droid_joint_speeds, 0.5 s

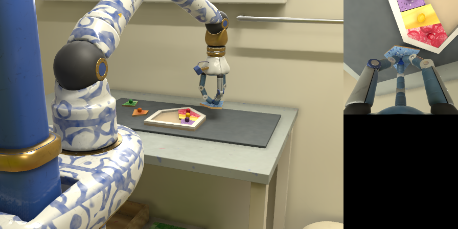R joints -1 51 -23 76 22 58 -67, 611 -126 852, 1 1 -100, 77 64 1, 9, tips 0 -12 146, 12 6 146, -10 6 146. Torso joints 499. Base. Camera -668 -524 1240, 87 38 -31, 39 -92 -1

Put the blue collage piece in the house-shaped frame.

[-0.43, -0.06, -0.33, 0.29, 0.29, -0.05, 1.47, 1.00, 0.000, 0.000, 0.000, 0.000, 0.000, 0.000, 0.000, 0.000, 0.000, 0.004, 0.000, 0.000, 0.000]
